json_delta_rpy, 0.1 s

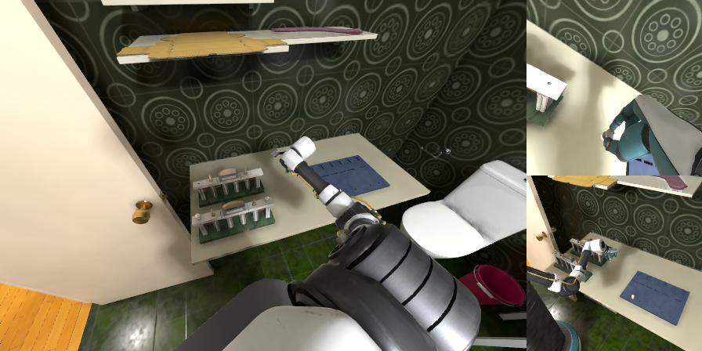R 476 -538 168, 0 0 -100, 86 -51 0, 6, tips 16 32 124, 16 60 125, 7 45 63, -10 43 56, -22 42 51. Base. Head -38 46. Camera 54 -56 764, 55 -43 -72, -62 -79 0

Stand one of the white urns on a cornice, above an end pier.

{"arm": {"position": {"x": 15.4, "y": 16.8, "z": 3.1}, "rotation": {"roll": 0.0, "pitch": 0.0, "yaw": 1.2}, "grip": 0.00}}
